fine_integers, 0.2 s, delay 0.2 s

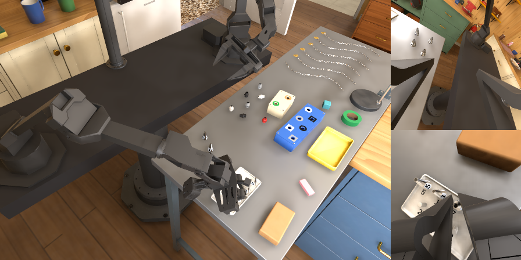R 601 -70 888, 34 45 -83, 79 -62 -1, 9. L 295 136 1028, -9 -90 -42, -94 -6 33, 66. Camera 773 -408 1582, -48 43 -77, 65 76 2
60150,-6962,88832,-24910,-12093,-7632,891,29494,13578,102751,16483,-12540,6946,6600

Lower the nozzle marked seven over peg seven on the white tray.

60106,-7002,88301,-24938,-12096,-7544,1945,29504,13581,102742,16488,-12526,6930,6600
